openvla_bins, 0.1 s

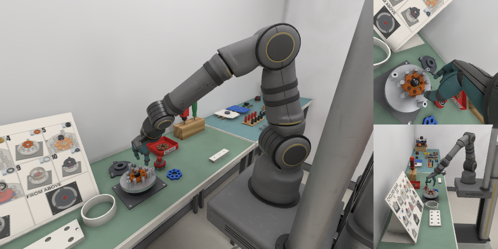R -156 123 610, 1 92 39, -74 -26 62, 24, tips 13 14 104, 12 65 105, 6 37 62. Base. Camera 453, -1 -92 -39

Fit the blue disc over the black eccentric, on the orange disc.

131 126 131 128 115 123 83 128 128 128 128 128 128 128 128 128 128 128 128
